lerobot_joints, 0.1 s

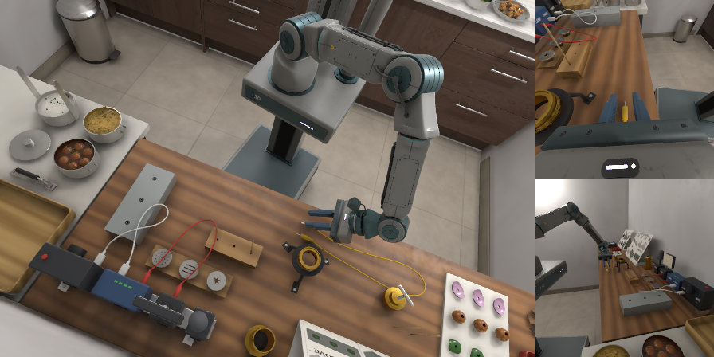R joints -65 61 -17 85 154 -76 144, 442 296 52, 19 -80 -57, -97 -24 0, 27. Torso joints 583. Base. Camera 842 254 881, -46 -14 -88, -51 85 14
{"j1.pos": -65.5, "j2.pos": 61.2, "j3.pos": -16.9, "j4.pos": 84.6, "j5.pos": 153.6, "j6.pos": -75.6, "j7.pos": 144.4, "grip.pos": 25, "t1.pos": 583.4, "forward.pos": 0.0, "left.pos": 0.0, "turn_left.pos": 0.0}

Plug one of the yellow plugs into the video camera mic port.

{"j1.pos": -63.6, "j2.pos": 65.5, "j3.pos": -13.5, "j4.pos": 77.5, "j5.pos": 154.2, "j6.pos": -80.9, "j7.pos": 146.7, "grip.pos": 25, "t1.pos": 582.8, "forward.pos": 0.0, "left.pos": 0.0, "turn_left.pos": 0.0}
